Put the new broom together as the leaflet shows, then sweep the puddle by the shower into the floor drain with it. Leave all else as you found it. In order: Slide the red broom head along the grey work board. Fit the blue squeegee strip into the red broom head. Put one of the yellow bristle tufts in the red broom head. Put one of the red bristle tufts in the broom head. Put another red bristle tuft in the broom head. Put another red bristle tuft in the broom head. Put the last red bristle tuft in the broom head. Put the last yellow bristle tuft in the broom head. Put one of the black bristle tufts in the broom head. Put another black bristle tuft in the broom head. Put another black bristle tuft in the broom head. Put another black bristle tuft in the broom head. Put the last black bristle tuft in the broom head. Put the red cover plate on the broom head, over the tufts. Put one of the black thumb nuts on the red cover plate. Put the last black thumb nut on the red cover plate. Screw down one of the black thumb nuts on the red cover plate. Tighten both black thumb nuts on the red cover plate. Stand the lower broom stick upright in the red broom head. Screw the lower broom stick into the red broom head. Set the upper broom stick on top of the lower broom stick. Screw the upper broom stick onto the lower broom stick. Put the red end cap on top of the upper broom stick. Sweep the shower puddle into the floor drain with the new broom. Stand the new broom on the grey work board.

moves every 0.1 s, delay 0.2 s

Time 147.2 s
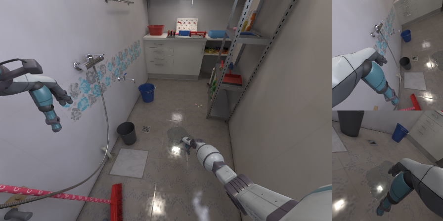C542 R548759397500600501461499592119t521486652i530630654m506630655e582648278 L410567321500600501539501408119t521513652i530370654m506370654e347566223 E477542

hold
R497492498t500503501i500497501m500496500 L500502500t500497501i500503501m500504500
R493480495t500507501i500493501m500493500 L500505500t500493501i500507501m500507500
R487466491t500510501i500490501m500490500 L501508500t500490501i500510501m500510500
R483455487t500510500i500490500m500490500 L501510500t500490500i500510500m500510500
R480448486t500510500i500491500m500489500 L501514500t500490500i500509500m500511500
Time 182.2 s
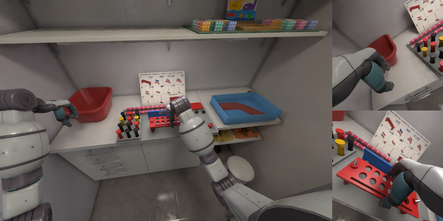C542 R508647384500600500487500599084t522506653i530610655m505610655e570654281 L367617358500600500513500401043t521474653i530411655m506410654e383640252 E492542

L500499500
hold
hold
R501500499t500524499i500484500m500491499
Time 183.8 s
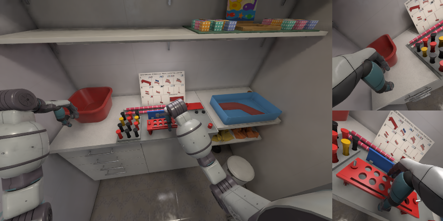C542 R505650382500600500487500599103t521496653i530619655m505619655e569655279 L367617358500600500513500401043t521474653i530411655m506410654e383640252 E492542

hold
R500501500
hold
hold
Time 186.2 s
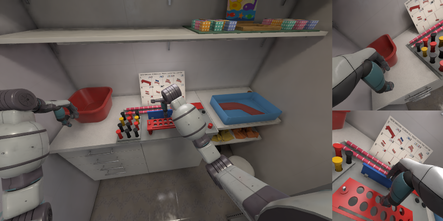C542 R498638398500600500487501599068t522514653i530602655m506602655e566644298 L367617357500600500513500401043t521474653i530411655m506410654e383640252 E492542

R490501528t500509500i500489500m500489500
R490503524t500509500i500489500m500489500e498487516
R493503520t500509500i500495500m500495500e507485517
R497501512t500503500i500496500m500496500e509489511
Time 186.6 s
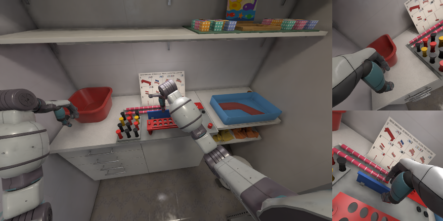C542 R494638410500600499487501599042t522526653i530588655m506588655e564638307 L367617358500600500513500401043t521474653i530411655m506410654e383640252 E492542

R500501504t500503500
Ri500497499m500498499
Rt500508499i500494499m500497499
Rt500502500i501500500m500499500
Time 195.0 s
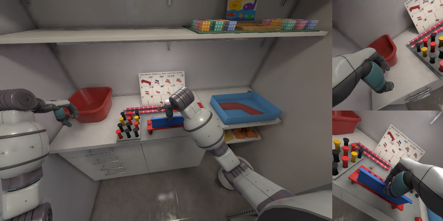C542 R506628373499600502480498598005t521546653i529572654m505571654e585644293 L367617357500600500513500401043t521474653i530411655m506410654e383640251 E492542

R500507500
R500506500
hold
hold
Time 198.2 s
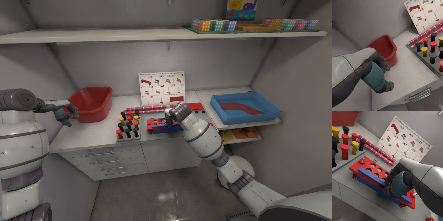C542 R505646374499600503480497598006t521545653i530572654m505571654e588649282 L367617357500600500513500401043t521474653i530411655m506410654e383640252 E492542

Rt500500499i500501500m500501500
hold
Rt500497500i500504500m500504500
Rt500491500i500509500m500509500
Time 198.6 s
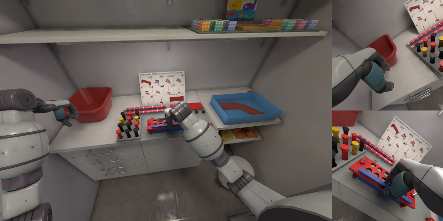C542 R505646374499600503480497598010t521543653i529574654m505573654e588649282 L367617357500600500513500401043t521474653i530411655m506410654e383640252 E492542

Rt500489500i501512500m501513500
Rt500489500i501512500m500511500
Rt500492500
Rt500496500i500503500
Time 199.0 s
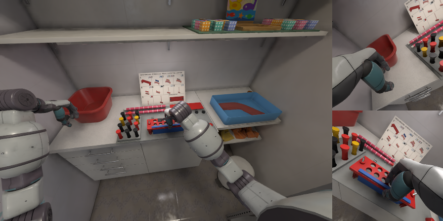C542 R505646374499600503480497598030t521533653i529584654m506584654e588649282 L367617357500600500513500401043t521474653i530411655m506410654e383640252 E492542

Ri500499500
hold
hold
hold
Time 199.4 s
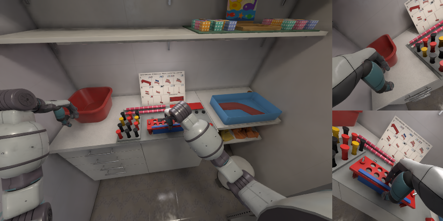C542 R505646374499600503480497598040t521528653i530589654m506588654e588649282 L367617357500600500513500401043t521474653i530411655m506410654e383640252 E492542

R500496500
R498486500499499500500
R490477502499496500500
R474478508499489499500
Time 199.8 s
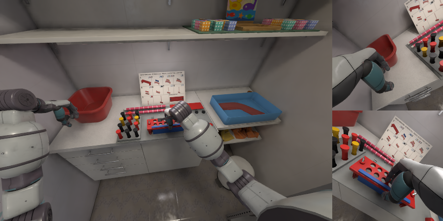C542 R505645373499600503480497598040t521528653i530588654m506588654e588649282 L367617357500600500513500401043t521474653i530411655m506410654e383640252 E492542

R459485513499483499500
R451493517499480499500
R450497517499480500500
R450500517499480500500
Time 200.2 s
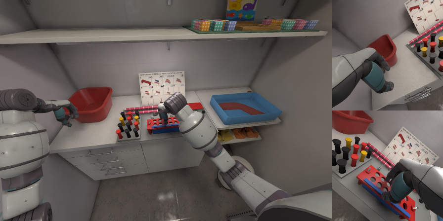C542 R494637377500600501464499593040t521528653i530588654m505588654e582645292 L367617357500600500513500401043t521474653i530411655m506410654e383640252 E492542

R450500517499479501500
R449501517500479501500
R447501517500481501500
R445504517500484500500e475474531
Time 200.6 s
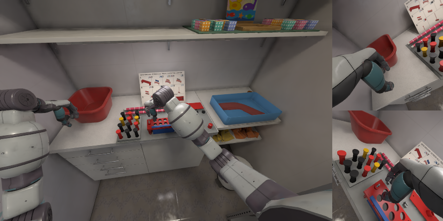C542 R474637384501600499439501579040t521528653i530588654m505588654e571639304 L367617357500600500513500401043t521474653i530411655m506410654e383640252 E492542

R447506517500488500500e487466536
R458507516e490471529
R471508511500498501500e488486514
R485505504
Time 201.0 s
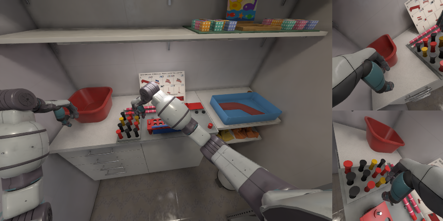C542 R451639391502600499424502565040t521528653i530588654m505588654e560626319 L367617357500600500513500401043t521474653i530411655m506410654e383640251 E492542

hold
hold
R501501500500500501500
hold
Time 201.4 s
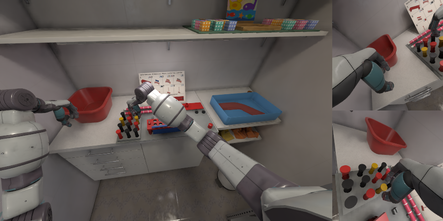C542 R447640392501600499424501565040t521528653i530588654m505588654e557625320 L367617357500600500513500401043t521474653i530411655m506410654e383640252 E492542

R498507502500500501500
R495514502501500502500
R495519501
R497517500
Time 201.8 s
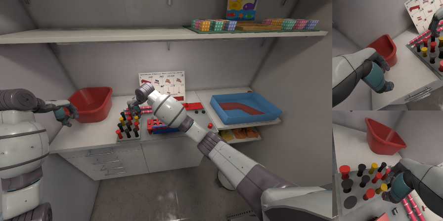C542 R446642393500600500424500565040t521528653i530588654m505588654e557626319 L367617357500600500513500401043t521474653i530411655m506410654e383640251 E492542

R500511500
hold
hold
hold
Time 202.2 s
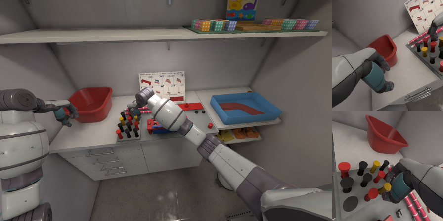C542 R446647393499600500424499565040t521528653i530588654m505588654e557628317 L367617357500600500513500401043t521474653i530411655m506410654e383640251 E492542

hold
Rt500503500i500498500m500498500
Rt500506500i500496500m500495500
Ri500496500
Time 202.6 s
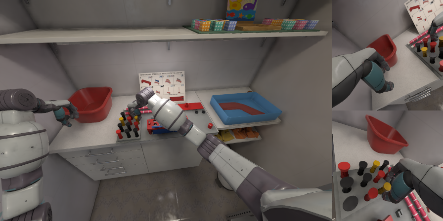C542 R446647393499600500424499565039t521528653i530588654m505588654e557628317 L367617357500600500513500401043t521474653i530411655m506410654e383640251 E492542

Rt500505500i500496500m500495500
Rt500504500i500496500m500495500
Rt500504500i500496500m500495500
Rt500499500i500501500m500495500
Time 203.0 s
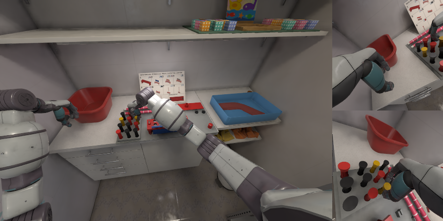C542 R446647393499600500424499565027t521535653i530583654m506581654e557628317 L367617357500600500513500401043t521474653i530411655m506410654e383640251 E492542

Rm500495500
Rt501506499i500497500m500499500
Rt502518495i500489497m501497498
Rt502523493i500485496m501496497
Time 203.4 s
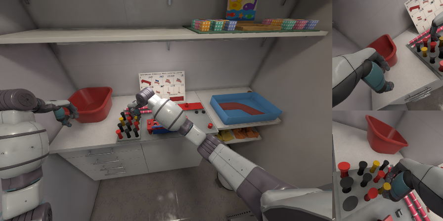C542 R446647393499600500424499565024t521535653i530583655m505576655e557628317 L367617357500600500513500401043t521474653i530411655m506410654e383640251 E492542

Rt502524493i500483495m500493497
Rt503523493i499482495
Rt503523492
Rt504524492i499481494
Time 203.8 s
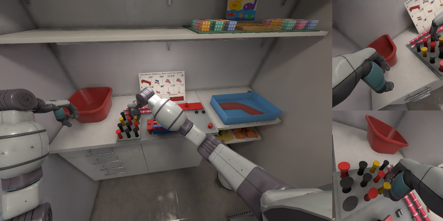C542 R446647393499600500424499565020t521538653i530582655m506576653e557628317 L367617357500600500513500401043t521474653i530411655m506410654e383640251 E492542

Rt504525492
R500496500i500480493
R500486500t504526491
R499474500i499480493m501493497
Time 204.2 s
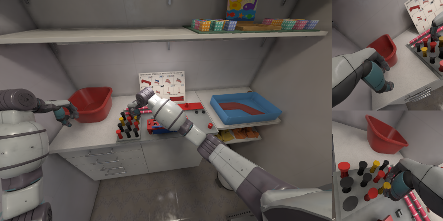C542 R446647393499600500424499565020t521538653i530582655m505575653e557628317 L367617357500600500513500401043t521474653i530411655m506410654e383640251 E492542

R499466500t504527490i499479493
R499461499t504528490
R500453500t504529490
R505452498499502500500t504529489i499478492e502478517
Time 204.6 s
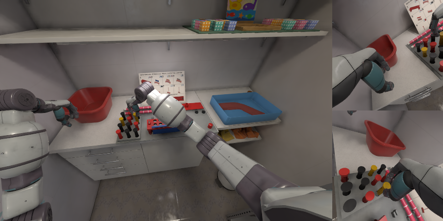C542 R446634393499600500424499565019t521539653i531582655m506575653e556624321 L367617357500600500513500401043t521474653i530411655m506410654e383640251 E492542

R518461492500508500500t505531488i498477492m501492497e521478515
R532477486500514499500t505532488i498476492e532490506
R541490482499518499500e533504495
R543497480499519500500
